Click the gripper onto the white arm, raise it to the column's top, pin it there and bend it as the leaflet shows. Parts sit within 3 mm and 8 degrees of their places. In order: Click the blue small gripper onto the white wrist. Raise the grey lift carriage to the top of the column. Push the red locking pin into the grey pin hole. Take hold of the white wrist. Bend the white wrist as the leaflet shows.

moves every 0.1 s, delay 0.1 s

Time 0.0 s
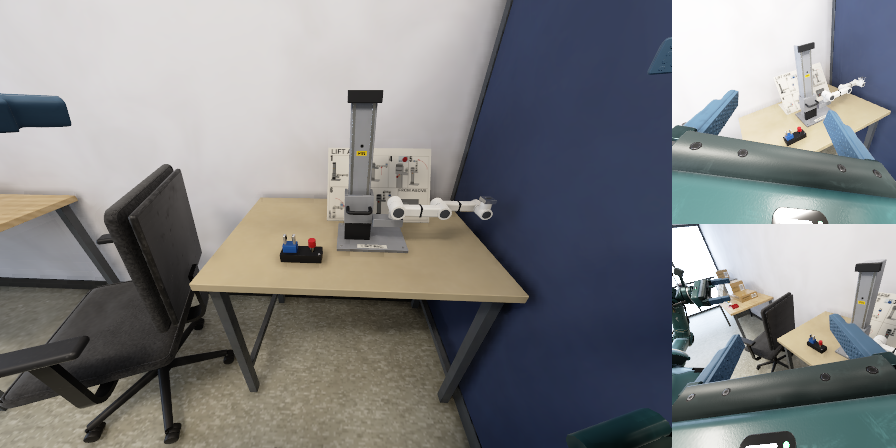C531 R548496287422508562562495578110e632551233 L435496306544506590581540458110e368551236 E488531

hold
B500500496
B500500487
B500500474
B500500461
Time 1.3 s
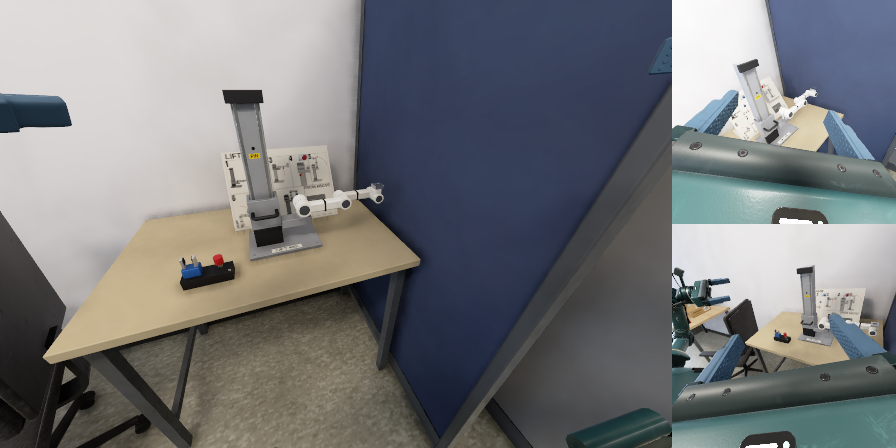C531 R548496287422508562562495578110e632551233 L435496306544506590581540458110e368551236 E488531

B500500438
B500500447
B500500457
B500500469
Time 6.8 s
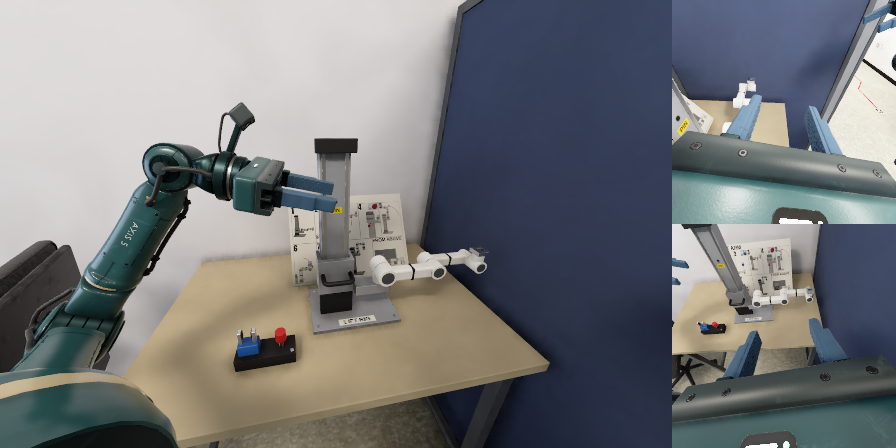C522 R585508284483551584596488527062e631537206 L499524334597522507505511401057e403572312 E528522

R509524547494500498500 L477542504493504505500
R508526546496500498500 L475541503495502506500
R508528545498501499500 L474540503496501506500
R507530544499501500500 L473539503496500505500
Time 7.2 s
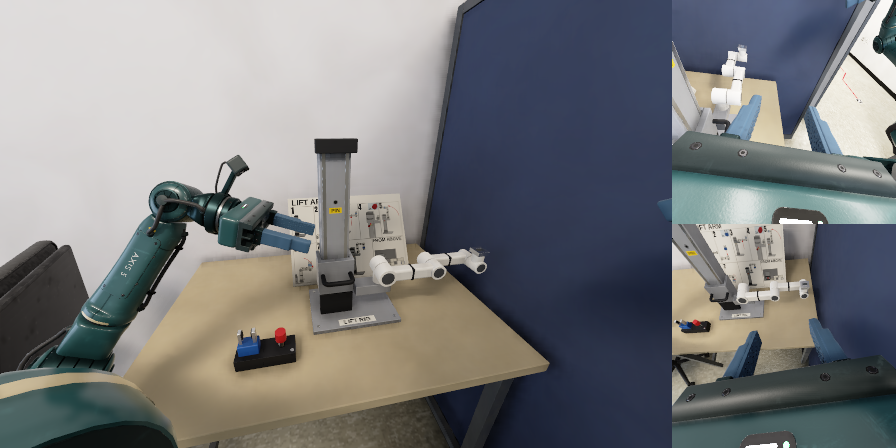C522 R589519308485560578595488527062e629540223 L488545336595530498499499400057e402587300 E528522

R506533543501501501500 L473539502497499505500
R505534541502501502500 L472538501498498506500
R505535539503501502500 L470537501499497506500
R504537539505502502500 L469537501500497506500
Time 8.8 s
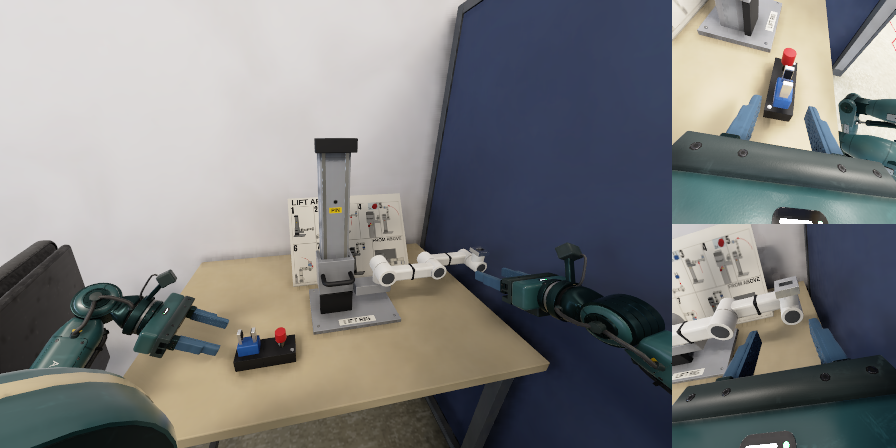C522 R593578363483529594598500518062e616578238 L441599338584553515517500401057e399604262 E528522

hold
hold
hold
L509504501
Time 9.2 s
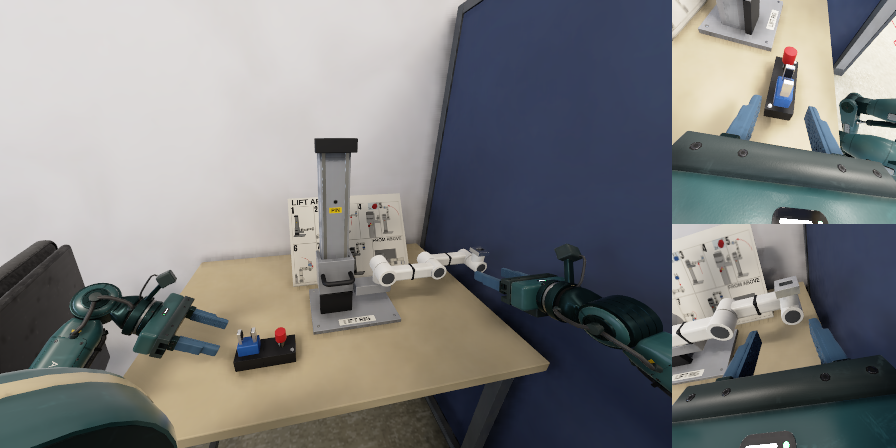C522 R593578363484528595599500517062e616578238 L441599338583553515518500402057e399604262 E528522

L519510503
L527514504500501499500
L530516504
L526515504
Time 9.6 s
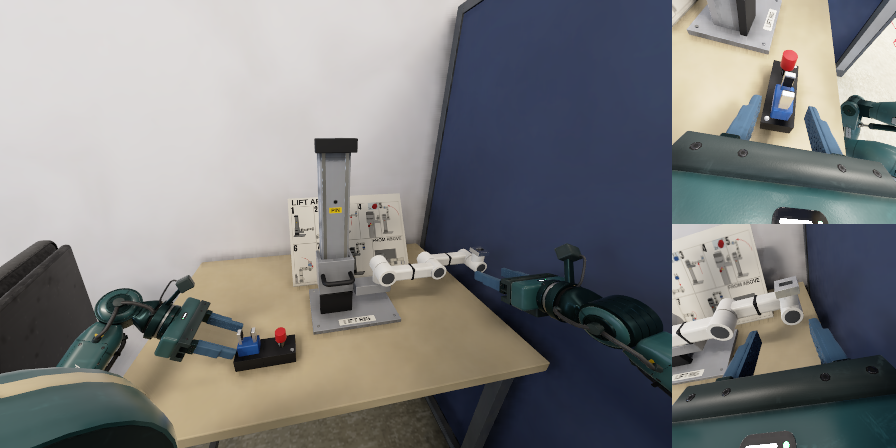C522 R593578363484528595599500517062e616578238 L450604339584553514517500401057e401606262 E528522

L520511503
L511506502
hold
hold
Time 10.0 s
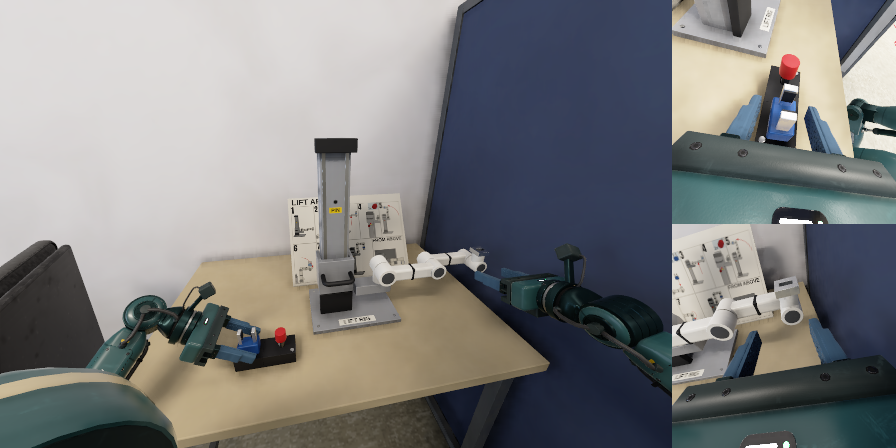C522 R593578363484528595599500517062e616578238 L457608340584553514517500401057e404608263 E528522

L499500500500500500460
L500500499500500500460
L500500500500500500460
L500500500500500500460
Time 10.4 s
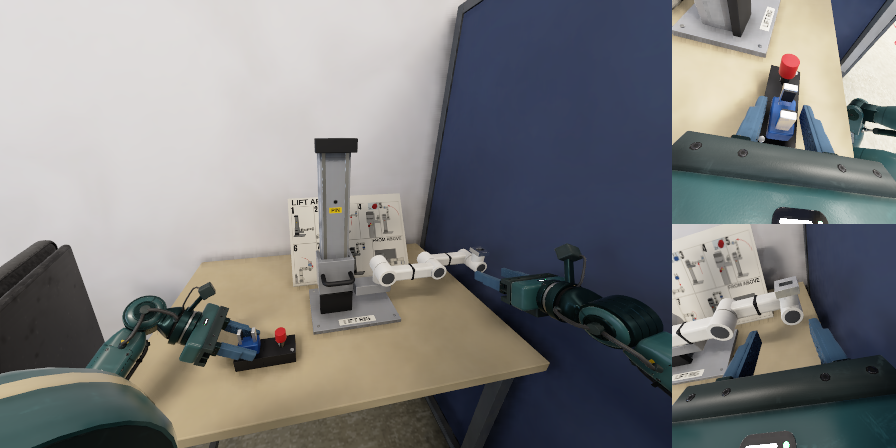C522 R593578363484528595599500517062e616578238 L457608340584553514517500401039e404608262 E528522

L500500500500500500466
hold
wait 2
L500492499
L500483499
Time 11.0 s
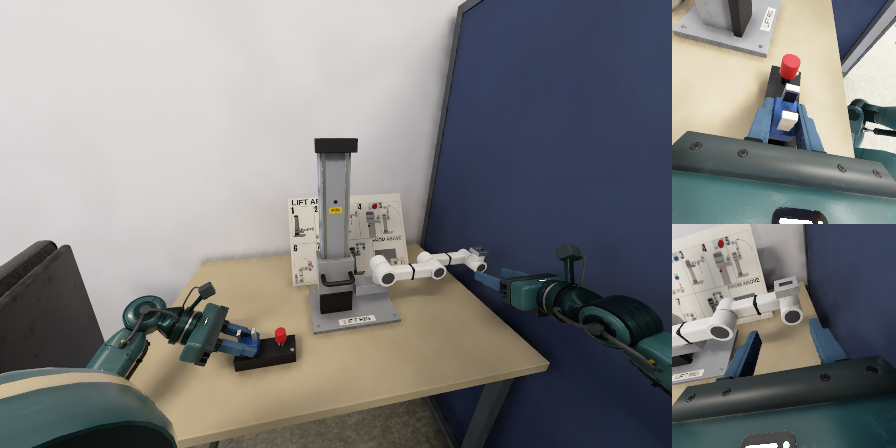C522 R593578363484528595599500517062e616578238 L457608340584553515517500401028e404608263 E528522

L501472500
L504464501
L514460503
L525460504
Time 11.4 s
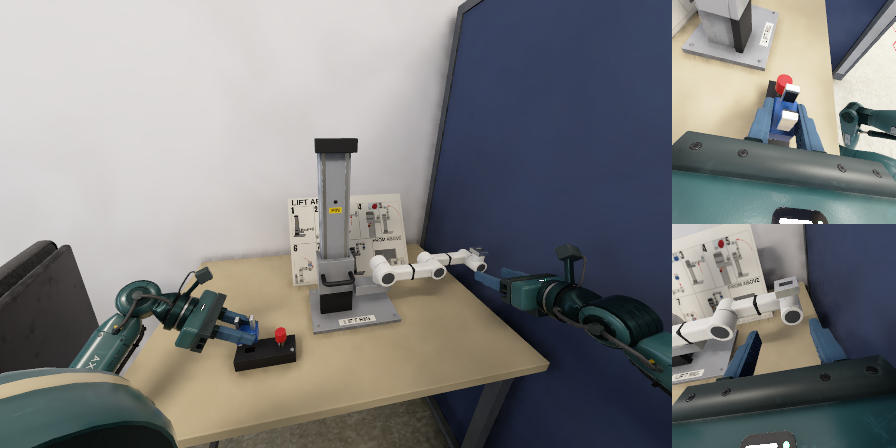C522 R593578363484528595599500517062e616578238 L458597340584553514517500401028e401605267 E528522

L536467506500500500500
R501501501 L543476507e502489533
R502503509 L546480507e505489534
R502505517500499501500 L548481507
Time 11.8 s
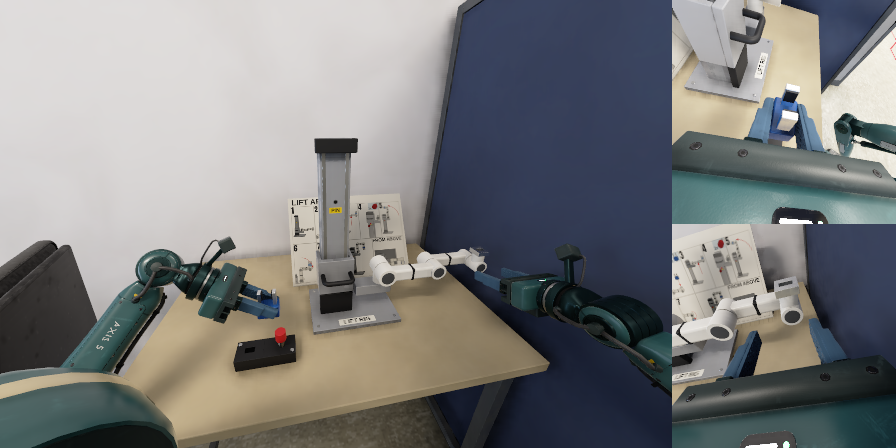C522 R593578363484528595599500517062e616578238 L473583342583553514517500401028e400599281 E528522

R501506522 L548482507
R501506524 L548482507
R500506524 L549483507e520486540
R499507521 L548483508e530491539
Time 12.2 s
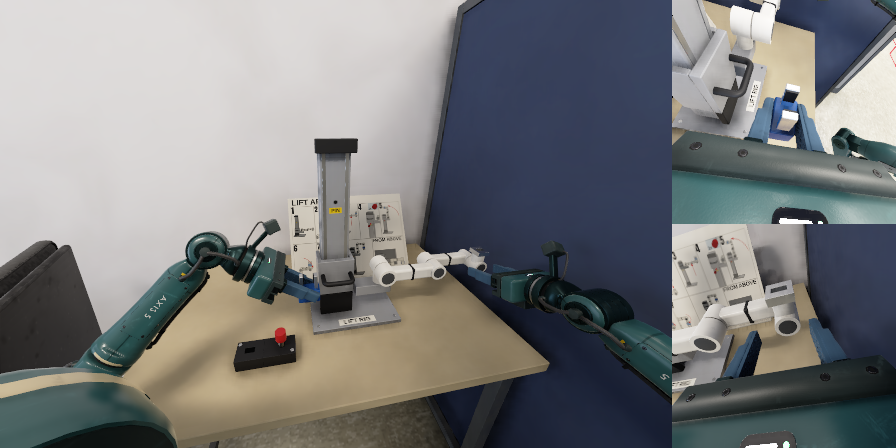C522 R593581372482528594598501518062e612576246 L494575345584553514517500401028e403592298 E528522

R498506519 L549483508e537494537
R498505516500500500460 L550484508e544495535
R499502509501500500460 L550486509e546496530
R500500503501500500460 L550487510501500500500e549495526
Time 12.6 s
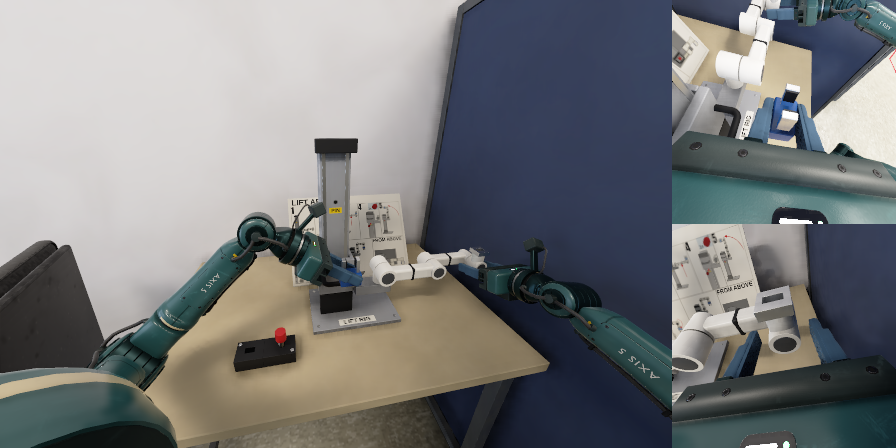C522 R593583380482528594598501518061e607574254 L515568348584553514517499401028e419588314 E528522

R500500500500501500460 L550488510
R500500500500501500460 L551490511
R500500499500500500466 L551491511
L550492512
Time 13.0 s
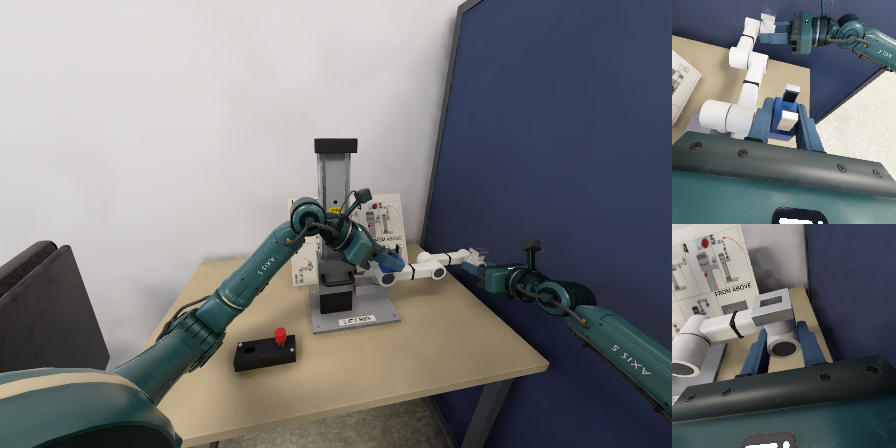C522 R593583381483527595598501518034e606574254 L539562354584553514517500401028e445584326 E528522

L550493513
L551494513
L551496513
L550497514
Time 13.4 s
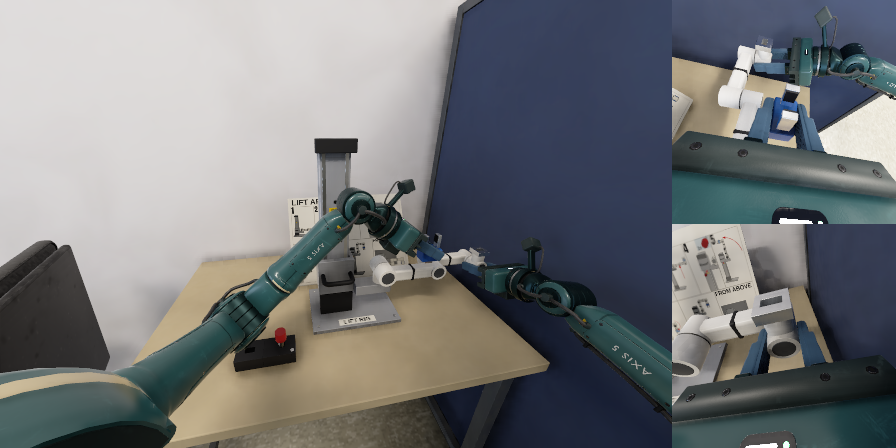C522 R593583381483528595598501518034e606574254 L558560359584553514517499401028e459579328 E528522

L550498515
L547499514
L538501511
L527501508
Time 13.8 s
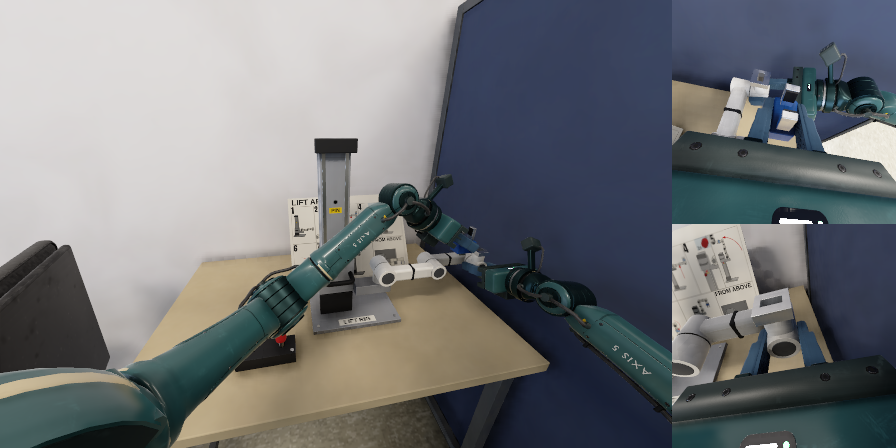C522 R593583381483528595598501518034e606574254 L581559366584553514517499401028e480568327 E528522

L515501504
hold
hold
hold
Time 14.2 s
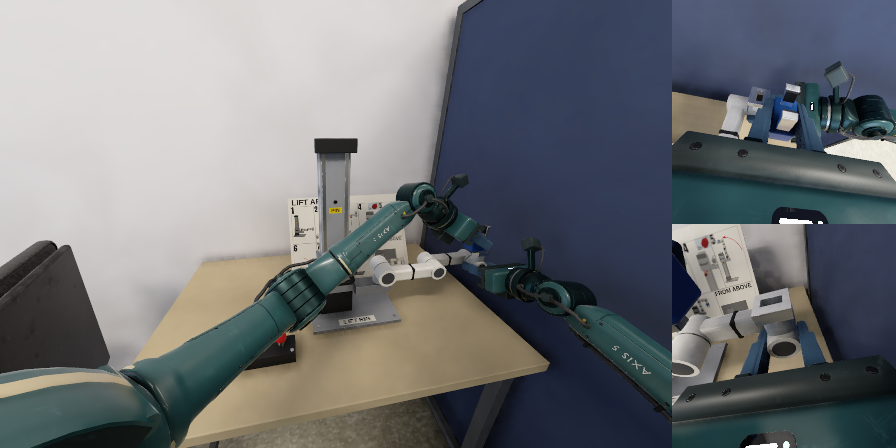C522 R593583381483528595598501518034e606574254 L587559368584552515517500402028e484566326 E528522

L501500500500500501500
L501500501
L506501505
L512502512
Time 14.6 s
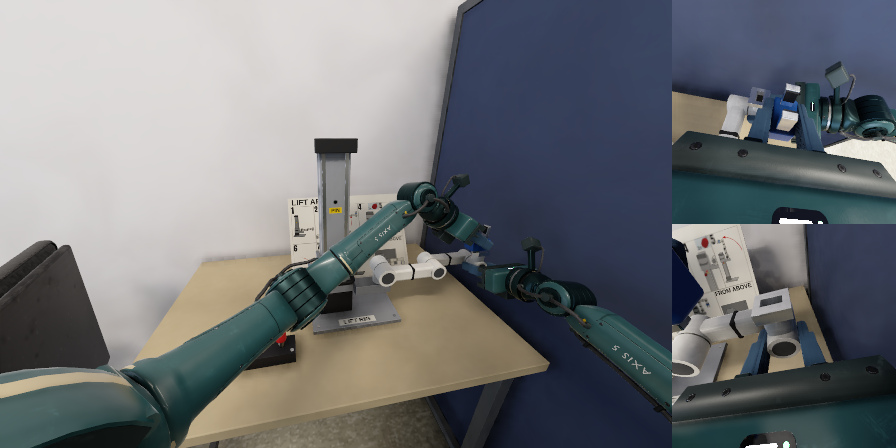C522 R593583381483528595598501518034e606574254 L588559369583553515517500402028e485564326 E528522

L518503518
L521504522501499499500
L519506520
L514507514501499500500
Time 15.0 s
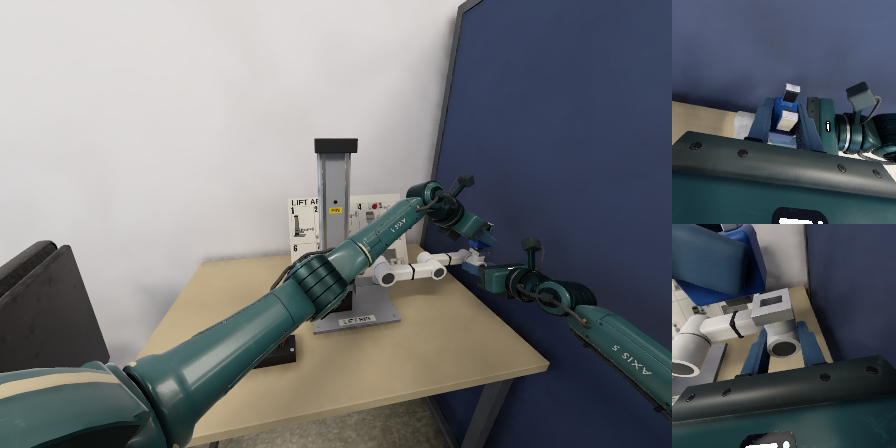C522 R593583381483528595598501518034e606574254 L596562377584553515518500402028e496554322 E528522

L508505507
L503503503
hold
hold
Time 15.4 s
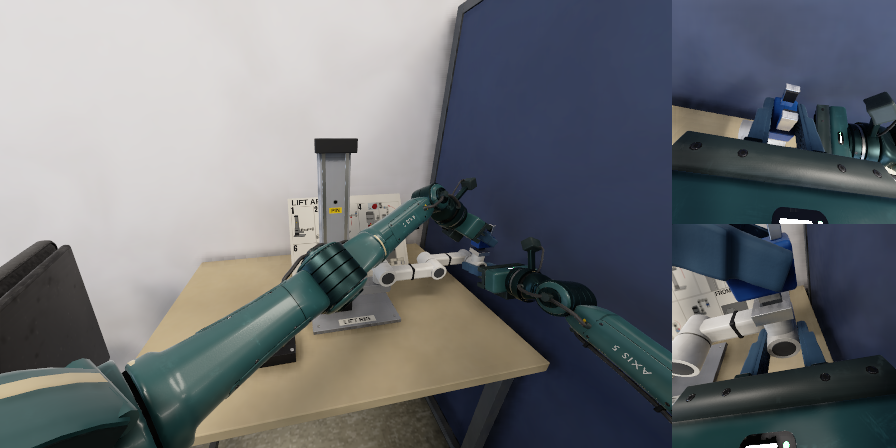C522 R593583381483528595598501518034e606574254 L598563379583553516518500402028e499550319 E528522

L500499499
hold
hold
L499500500
L498501500
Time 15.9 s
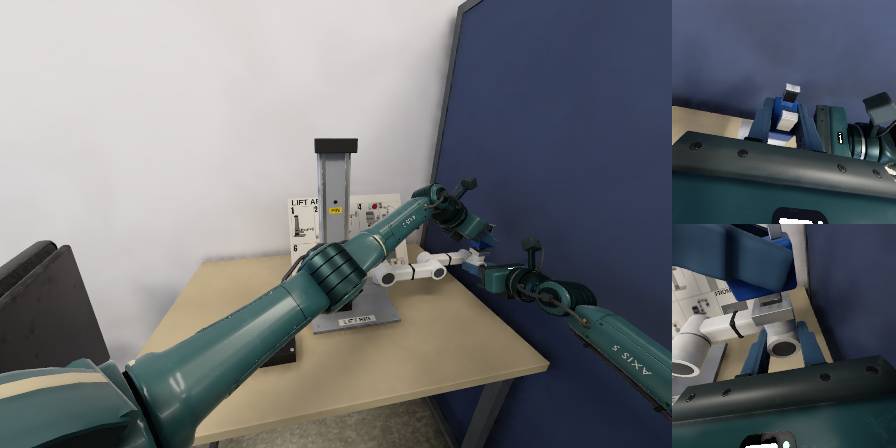C522 R593583381483528595598501518034e606574254 L598563379584553516518500402028e499550319 E528522

L499503500
L500504500
hold
hold
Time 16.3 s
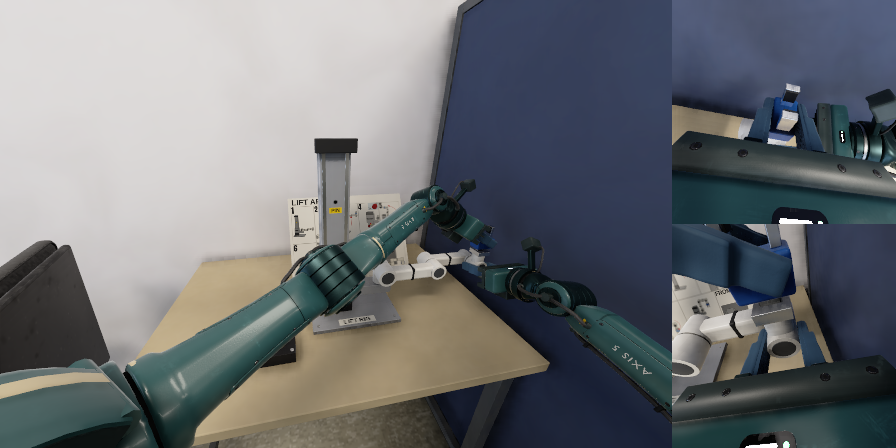C522 R593583381483528595598501518034e606574254 L598564379584553516518500402028e499551320 E528522

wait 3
L499498500
hold
hold
R500499500 L499504499
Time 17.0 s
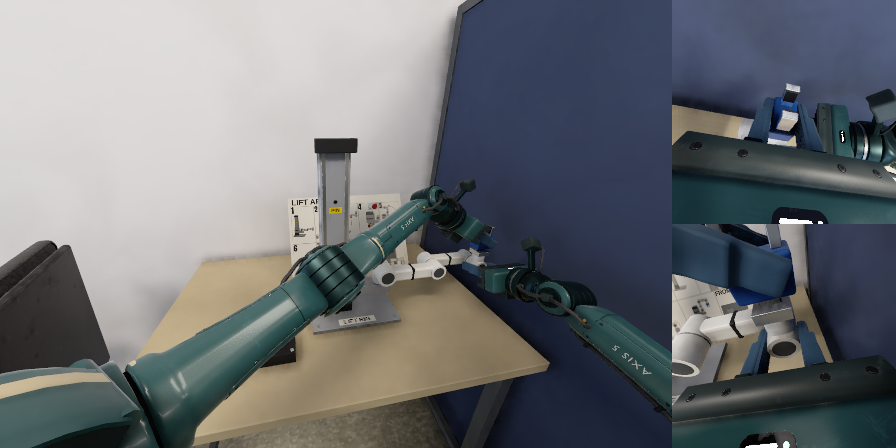C522 R593583381483528595598501518034e606574254 L598564379584553516518500402028e499551320 E528522

R500498500 L500508499
hold
hold
hold
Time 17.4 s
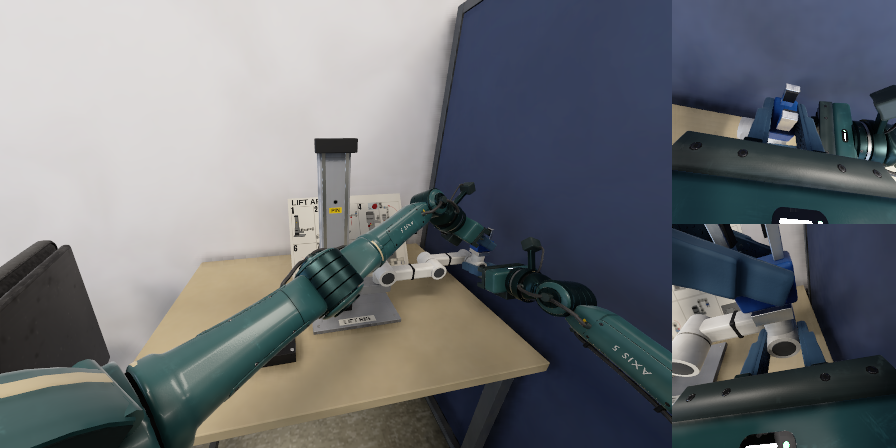C522 R593584381483528595598501518034e606574254 L598566379584552516518501402028e498553320 E528522

R500496500 L499508500
R500494500 L499513500
L499514500
R499493500 L499514500
hold
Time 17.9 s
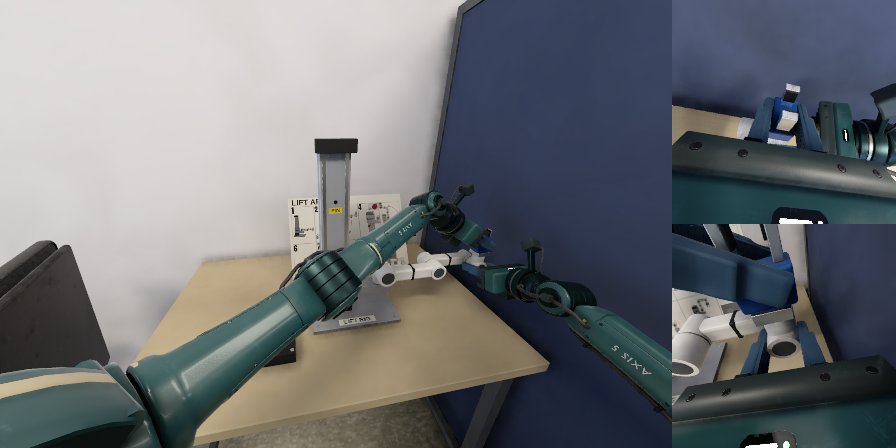C522 R593584381483528594598501518034e606575254 L598566379584551516518501402028e498554320 E528522

hold
R500495500 L499505499
R500498500 L499499499
R500499500 L499497499
hold
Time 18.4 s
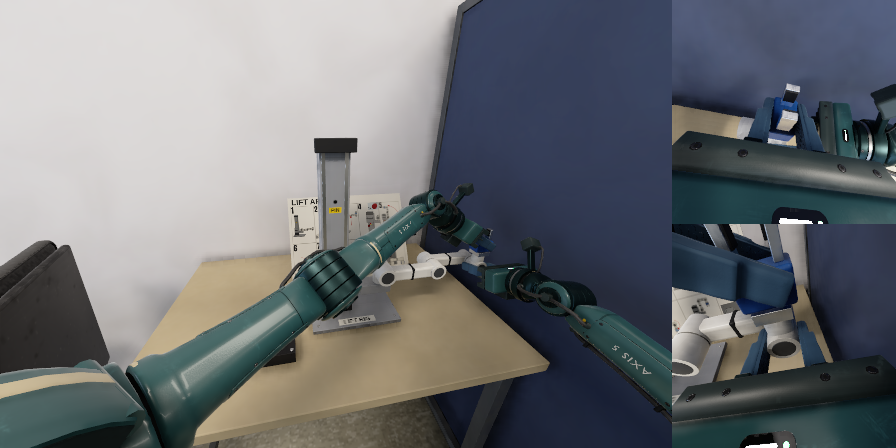C522 R593584381483528594598501518034e606574254 L598566379584552516518500402028e498553320 E528522

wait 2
L499499499
R500499500500500500514 L499501499501500501517
hold
R500502500 L500501500
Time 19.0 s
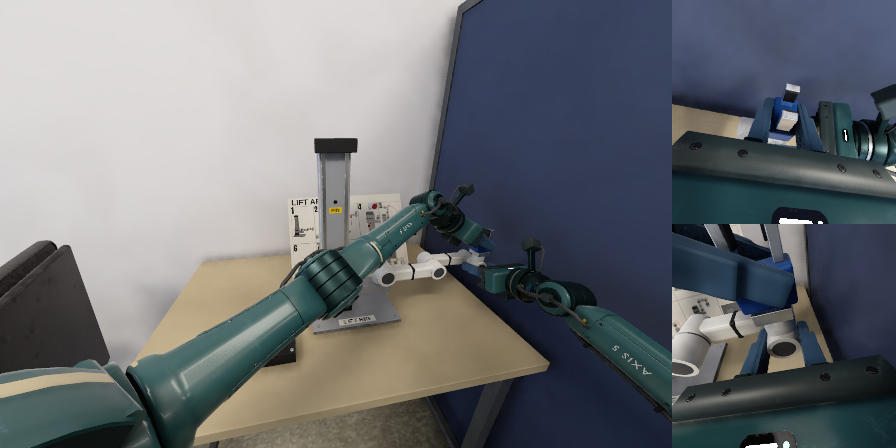C522 R593583381483527595598501518044e606574254 L598567379584552516518500402034e498554320 E528522

L500500501500500501500
hold
L500500500
hold
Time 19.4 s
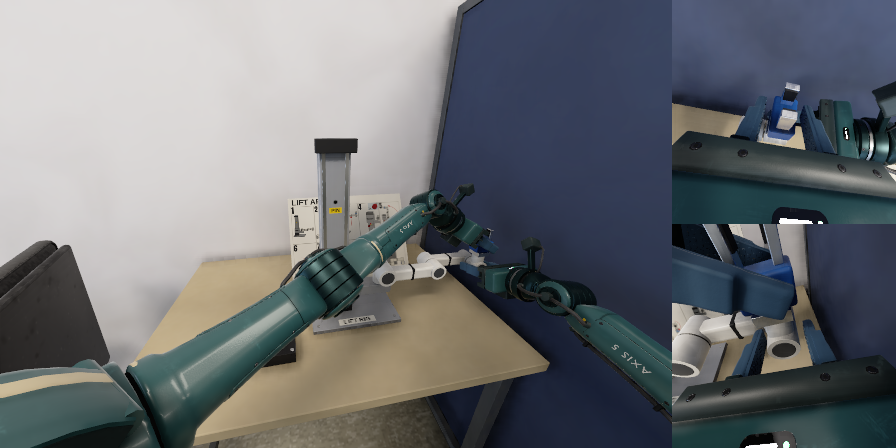C522 R593583381483528594598501518048e606574254 L598566379584553516518500402045e498553320 E528522

hold
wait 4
L500501500
hold
hold
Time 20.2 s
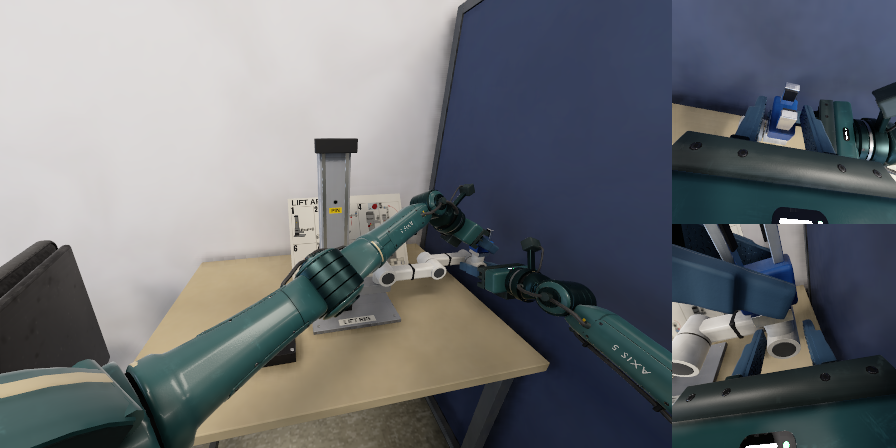C522 R593584381483528594598501518048e606574254 L598567379584553516518500402045e498553320 E528522

hold
R502497490 L491494498
R503494479 L480487496
R502491468500499498500 L468482492e468526515
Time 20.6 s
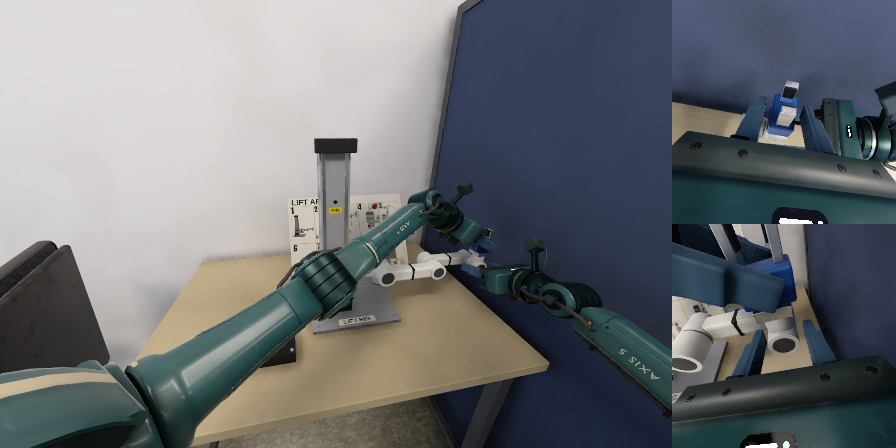C522 R593583378483528594598501518048e607575253 L595565378584553516518500402045e496555321 E528522

R497489462501497496500 L461481487
R486492466501494491500 L456486482
R473496475501492487500e511497484 L455493476
R467499483501491486500 L454499473
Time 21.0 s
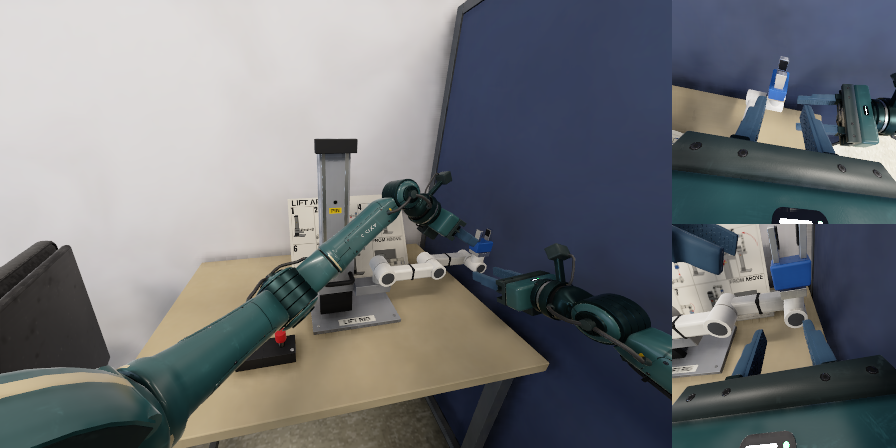C522 R588579363479529594596488525048e617576239 L575558370584553516519501402045e475569329 E528522

R466500486500491485500 L453502473499500500500
R465500488500491485500 L453504475
R465500490501490485483 L452506477e458522495
R466500491501490485500 L452509479
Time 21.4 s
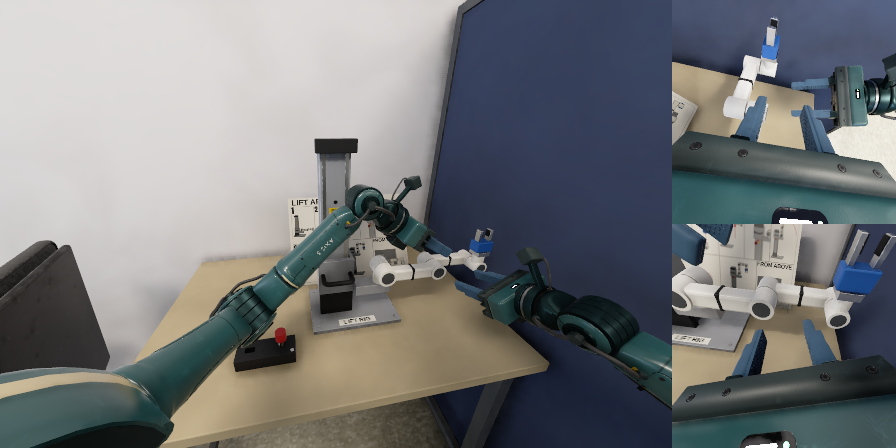C522 R575579357475533591588469536048e617575239 L557559360584552517519501402045e461577329 E528522

R466500492501491485500 L451512481
R465500493501491485500 L451513483500500500500
R466500494501491485500 L451515485
R466500495501491485500 L451517487499500499500
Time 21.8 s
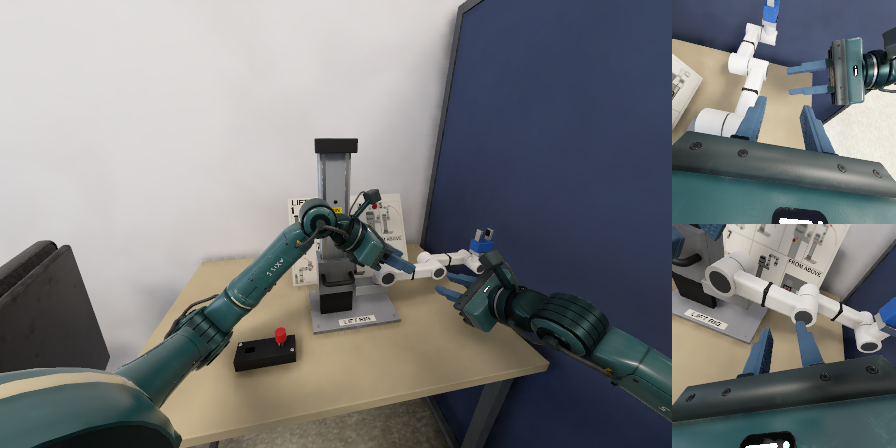C522 R558579354470538587570447547031e615572244 L533565351583552517520501402045e435586322 E528522

R465500496501491485500 L451518488e449511472
R465500497501491485500 L451520490e450508468
R465500498500491485500 L451521492e450504464
R465499499500491485500 L451523493499500500500e452502459
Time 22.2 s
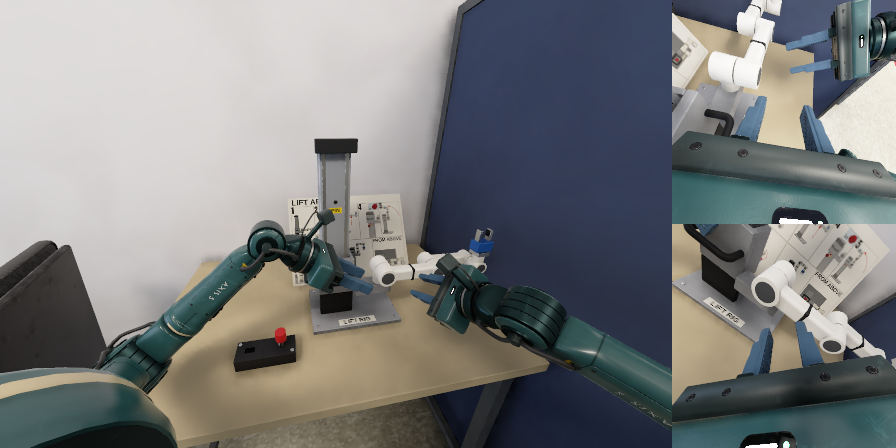C522 R542579352468545584549432555031e611568252 L511574347584552517520501402045e412590308 E528522

R465499500501491485500 L451524495e459503456
R465500501501491486500 L451524496500499500500e469507453
R465501502501491486500 L451524496e479513452
R465500502501491485500 L452525495
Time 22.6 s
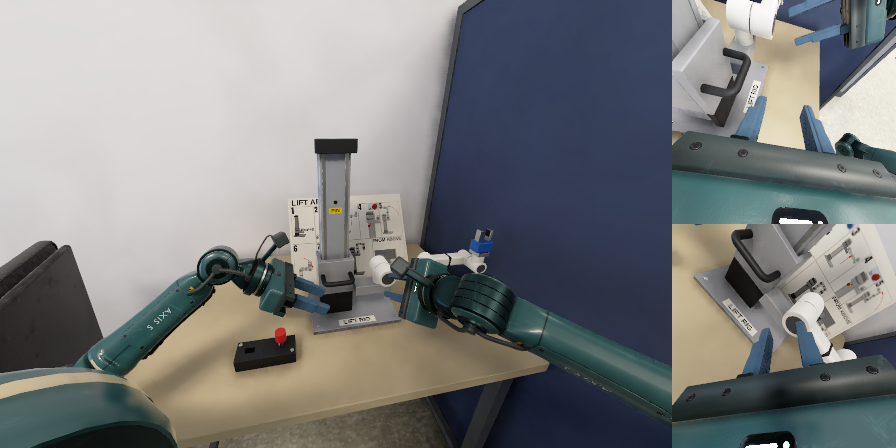C522 R527579353467551580525423559031e603562262 L490584344584552518520501402045e398593288 E528522

R465500503501492485500e475480523 L452526496
R465499504501492485500 L451525496
R467500505501492486500 L453524496500499499500
R473500505500493489500 L461520497
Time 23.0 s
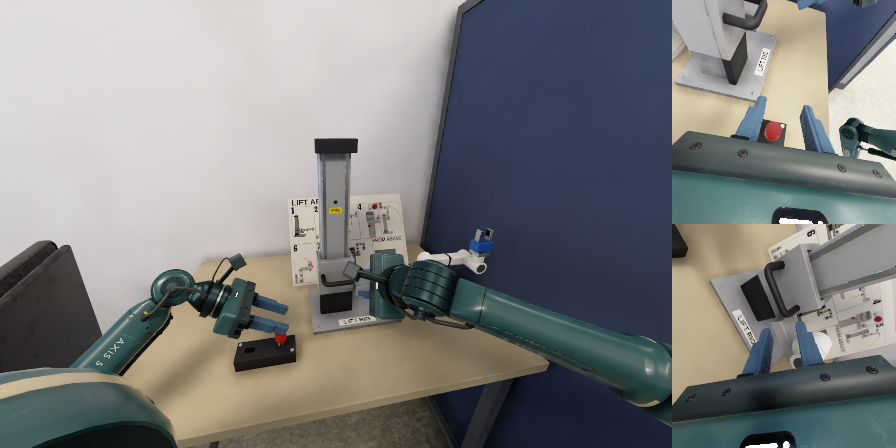C522 R513579354469556577502419559031e595556270 L472593342584552518520501402045e396598274 E528522

R480500504500495492500 L471515498
R489500502501497495500 L484509499
L494504500
hold
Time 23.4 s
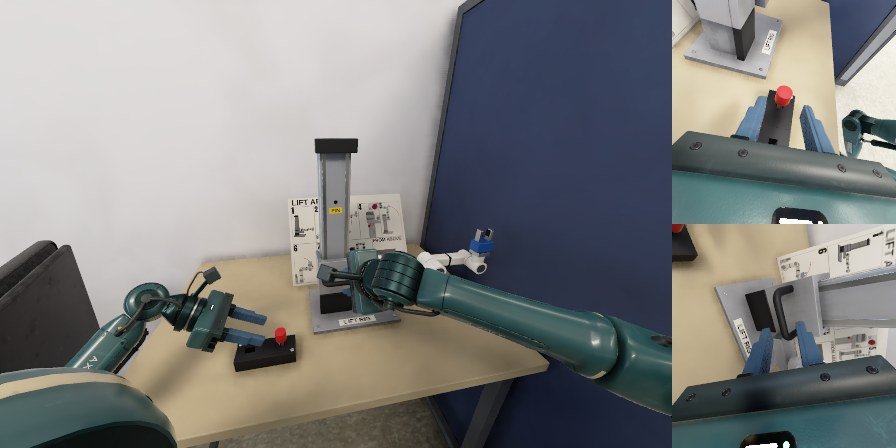C522 R506579356471559576489419558031e586551275 L462599341584551518521500402045e396600264 E528522

hold
R498505505 L505503501
R496511510499500501500 L511507502
R494516515 L515510504499500500500
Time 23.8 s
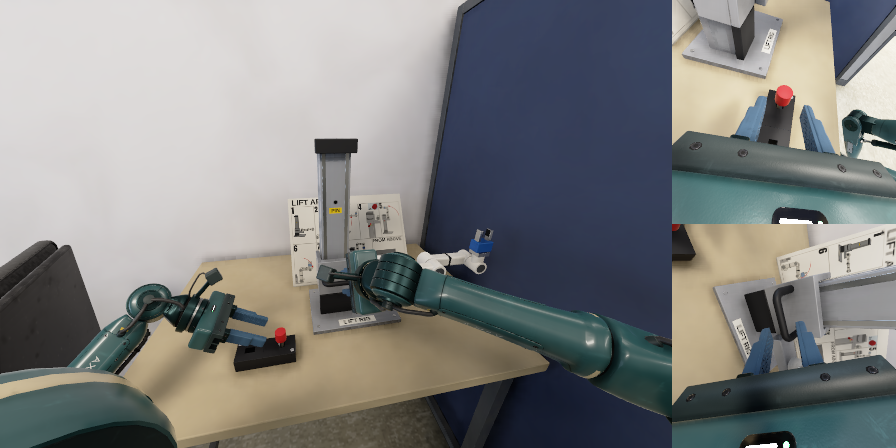C522 R505581358470559575490420559031e584553275 L464600341584551518521500402045e396601265 E528522

R493517518 L518511504
R493515517 L516510504
R495511512 L512508503
R498505506 L507504502
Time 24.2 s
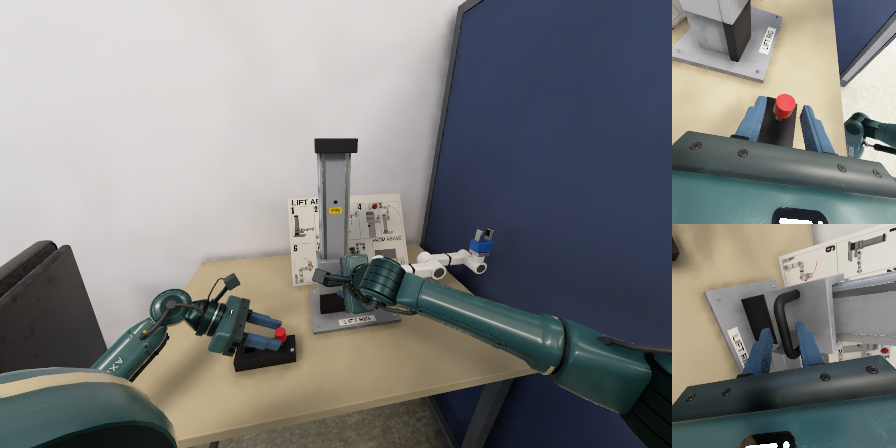C522 R502587364470559575490420559031e579555277 L470604343584552518521499402045e398602267 E528522

L502501500
R500500500
R500500500500500500469 L500500499500500500460
L500500500500500500460
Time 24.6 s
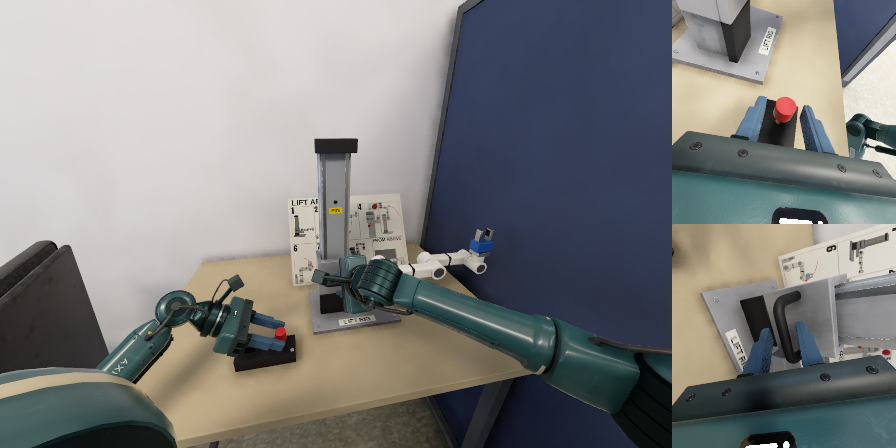C522 R502588365470559575490420559027e578556277 L471605343584551518521499402045e398602267 E528522

L500500500500500500460
L500500500500500500465
hold
hold
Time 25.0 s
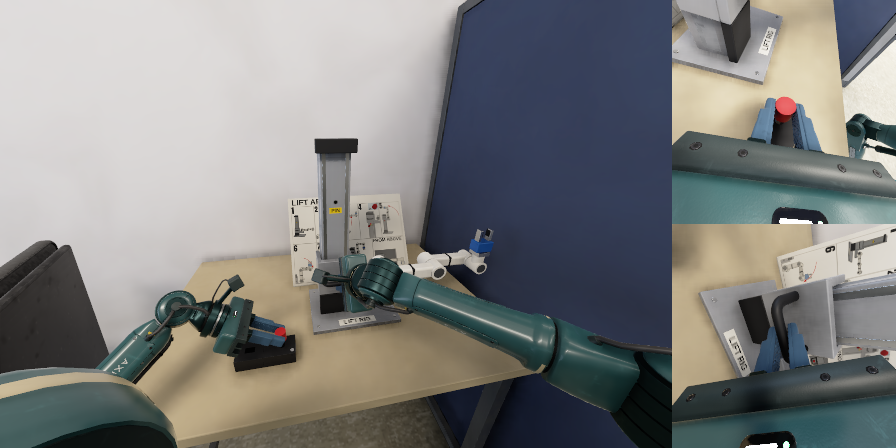C522 R502588366470559575489420558012e578556277 L471605343584551518521499402023e398602267 E528522

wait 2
R500492499 L500490500
R500481499 L500479500501500500500
R500462499 L501470501505499501500
R500443499 L502466502509499501500
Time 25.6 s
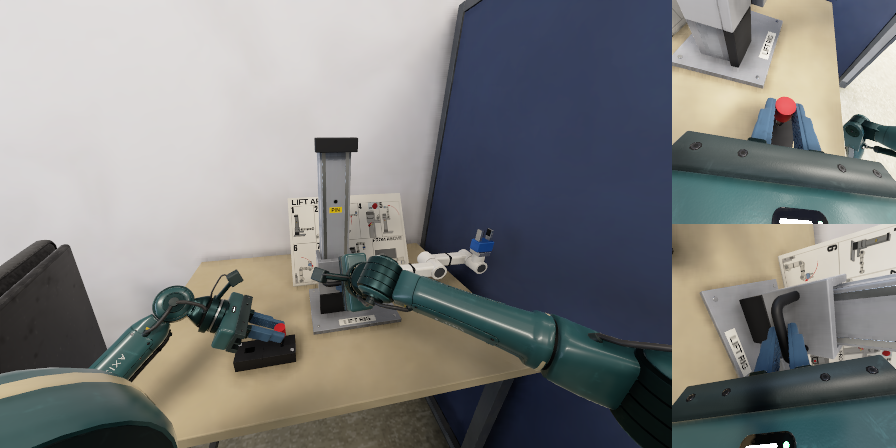C522 R502586365471561574489421561012e578552277 L471599343584552518521500402023e397600269 E528522

R501432498 L505467503514498501500
R501432498 L509469504517498500500
R501435498 L512471505519498500500
R501439498 L513475505519498501500
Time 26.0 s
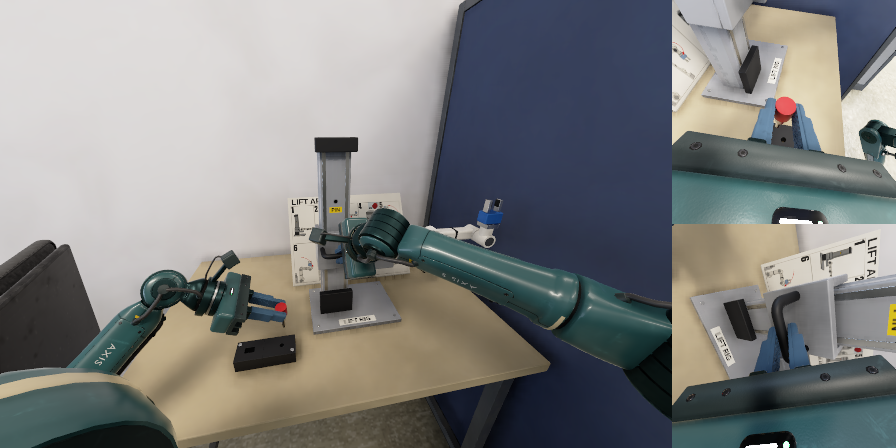C522 R502563365471561574488421561012e576540277 L474585345582547531524522405023e397600272 E528522

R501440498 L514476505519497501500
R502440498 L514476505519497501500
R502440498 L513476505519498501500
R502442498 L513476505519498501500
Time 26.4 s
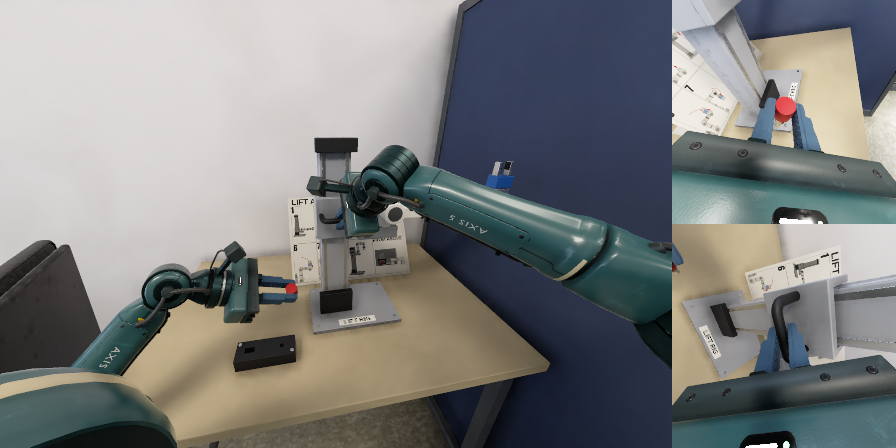C522 R502544365471561573488421561012e574531277 L480576347580539545526545415023e398600274 E528522

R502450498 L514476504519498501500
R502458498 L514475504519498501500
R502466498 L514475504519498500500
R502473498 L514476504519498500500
